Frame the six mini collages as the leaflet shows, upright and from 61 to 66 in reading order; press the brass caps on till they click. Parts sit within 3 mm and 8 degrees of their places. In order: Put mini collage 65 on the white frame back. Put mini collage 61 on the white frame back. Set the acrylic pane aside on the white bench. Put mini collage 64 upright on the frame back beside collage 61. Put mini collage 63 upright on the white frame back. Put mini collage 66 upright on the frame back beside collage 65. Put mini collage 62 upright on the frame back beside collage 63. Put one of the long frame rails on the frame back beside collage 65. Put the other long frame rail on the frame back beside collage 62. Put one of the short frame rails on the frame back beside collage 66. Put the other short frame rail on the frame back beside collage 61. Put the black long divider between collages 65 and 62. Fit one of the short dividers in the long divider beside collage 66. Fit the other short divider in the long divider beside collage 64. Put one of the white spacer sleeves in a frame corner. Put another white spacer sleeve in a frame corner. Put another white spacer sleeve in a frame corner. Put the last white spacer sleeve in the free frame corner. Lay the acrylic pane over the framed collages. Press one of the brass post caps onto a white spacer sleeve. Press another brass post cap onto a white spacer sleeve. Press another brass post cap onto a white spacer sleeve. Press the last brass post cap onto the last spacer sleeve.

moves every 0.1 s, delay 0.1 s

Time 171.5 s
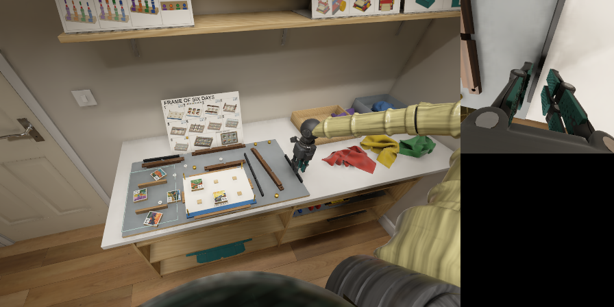C544 R584679415500600500597500524026e650555339 E476544

R500513499
R500510500
R499506499
R499501499
hold
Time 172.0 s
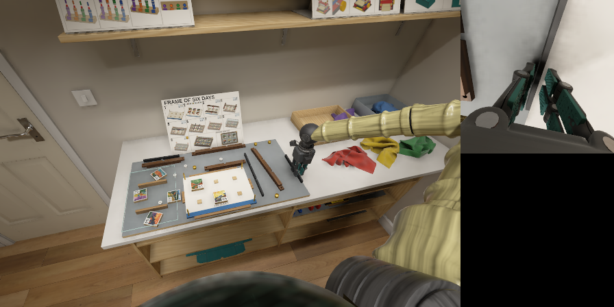C544 R585684415500600500597500524020e648556341 E476544

R499499500500500500480
R499499500
hold
hold
hold
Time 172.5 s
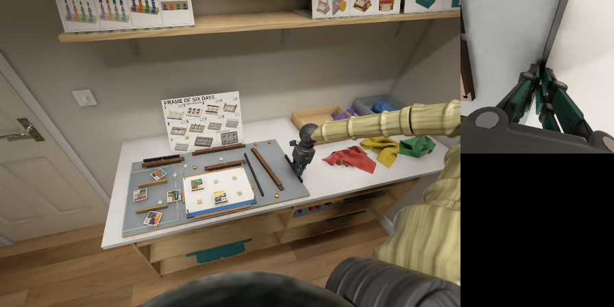C544 R585684415500600500597500524007e648556341 E476544

hold
R499491499
R498483499
R490482497
R480487494
R470495492
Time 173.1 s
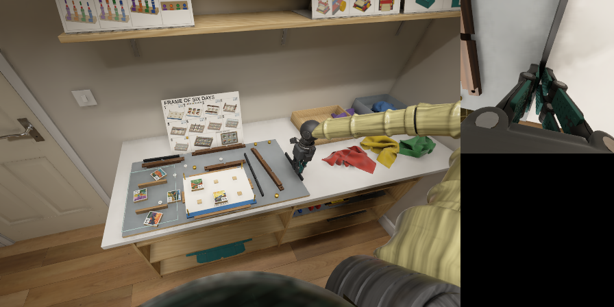C544 R582678414500600501597500524007e648554340 E476544

R466501490
R475506492
R487508495
R496506498
hold
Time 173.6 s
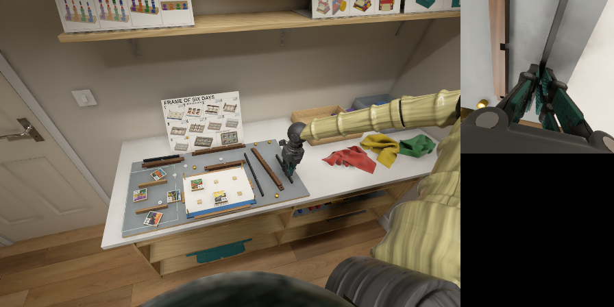C544 R571680411501600500597499524007e643551347 E476544

hold
R500500500
hold
R499502499
R500506499
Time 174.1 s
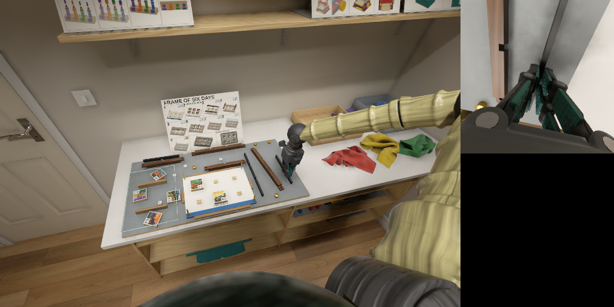C544 R570681411500600500597500524007e642551347 E476544

R500507500
R500506500
R500503500
R500501499
hold
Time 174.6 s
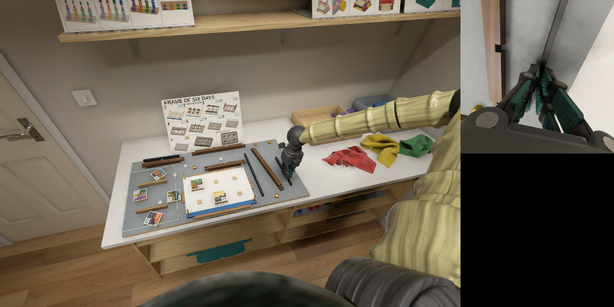C544 R571684411500600500597500524007e641552348 E476544

hold
R500500499499500500510
R500500500499500500507
hold
hold
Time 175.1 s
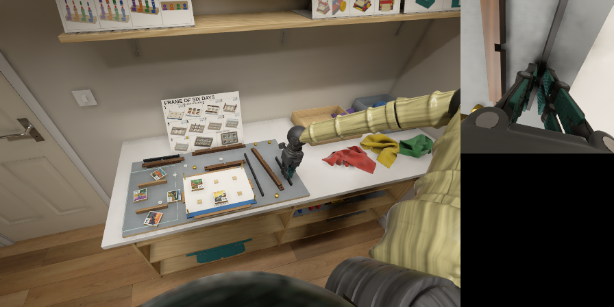C544 R571684411500600500597500524015e641552348 E476544

R499497499
R499489499
R500479499
R500470499
R499467499
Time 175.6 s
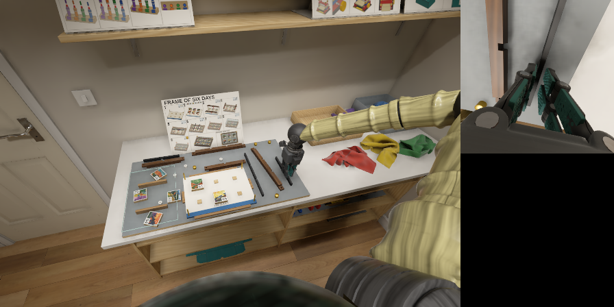C544 R571676411500600500597500524015e645551344 E476544

R499473500
R499483500
R500492500
hold
hold
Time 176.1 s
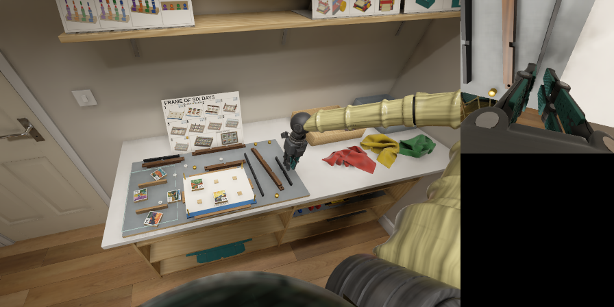C544 R571668411500600499597500524015e647550341 E476544

hold
B499500500
B492500500
R499499499 B480500500
B466500500
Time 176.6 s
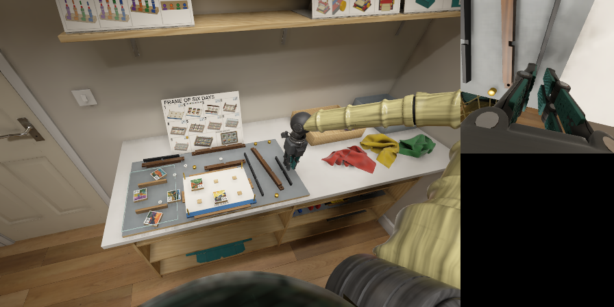C545 R571669410500600499597500524015e648549339 E476544

R500497496501500500500 B454500501
R500497496 B445500501
B441500501
B441500501
B445500501
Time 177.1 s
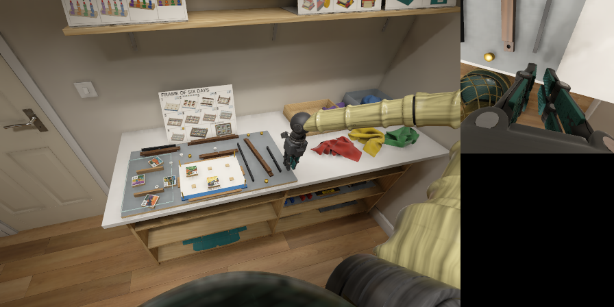C544 R571668411500600500597500524015e649550338 E476544

B453500500
B463500500
B477500500
hold
hold
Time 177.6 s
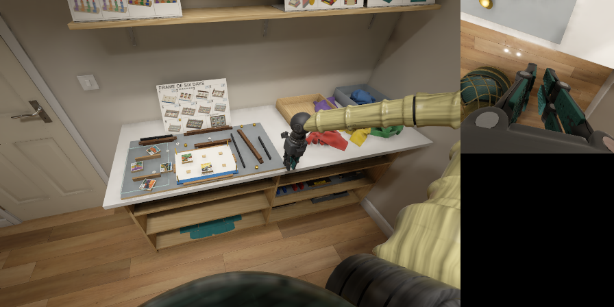C544 R571668411500600500597500524015e647550342 E476544

hold
hold
hold
hold
hold
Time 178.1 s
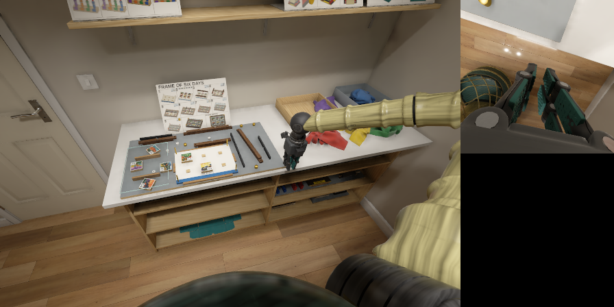C544 R571668411500600500597500524015e647550341 E476544

hold
hold
hold
R498491499
R495484499501497500500
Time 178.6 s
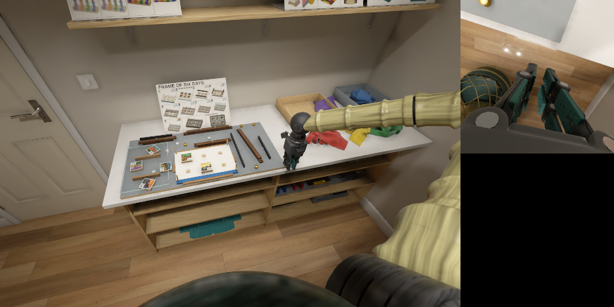C544 R571668411500600500597500524015e648550340 E476544

R487484497504488500500
R480488495507478500500
R475492495510472500500
R473495495511469500500
R474498494511467498500
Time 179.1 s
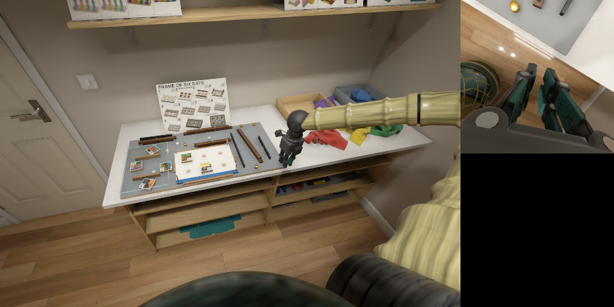C544 R561661409498599513580494560015e648548339 E476544

R475499495512467497500
R475499495513467495500
R476499495513468494500
R477499496513468493500
R478499496514468492500e492495507
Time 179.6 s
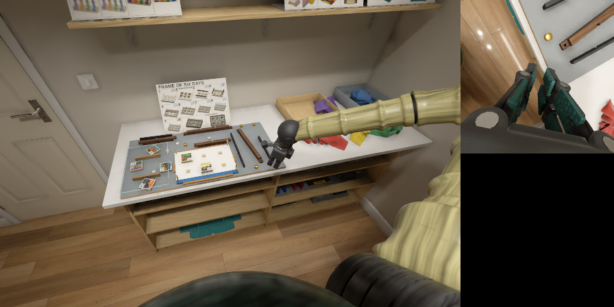C544 R549661407494595531536473589015e644544343 E476544

R479499496514468490500e492495508
R480499495514469489500
R479499496515469487500
R479499496516470486500
R480499496515471485500
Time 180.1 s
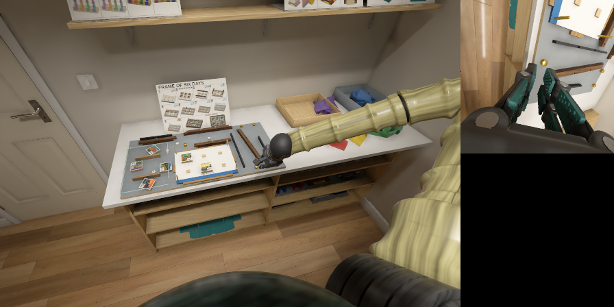C544 R537661405489584552469447579015e636540350 E476544

R481499496515472483500
R481499496516473482500
R480500496517474481500e470493521
R480499496517475480500
R480499496516476479500
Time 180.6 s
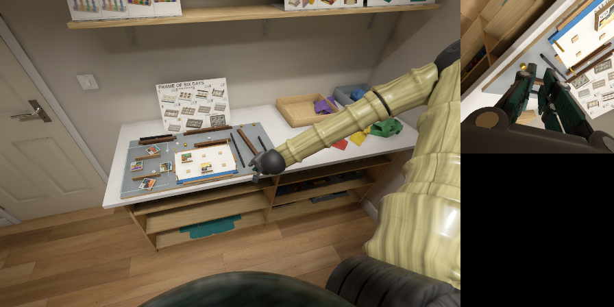C544 R527660403485571569420450534015e619534361 E476544

R480499496517477478500
R480499496517478477500e448490524
R481499496517479476500
R481499496518480475500
R480499496518482474500
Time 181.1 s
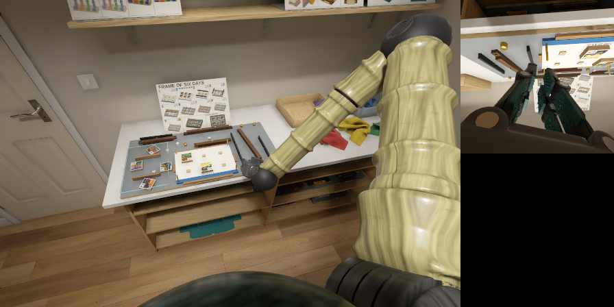C544 R517660401481556581402482489015e589527373 E476544

R479499496518483474500
R479499496518484473500e423500514
R480500496518486472500e421504510
R479499496518488472500e418507505
R478499496519489471500e418510501
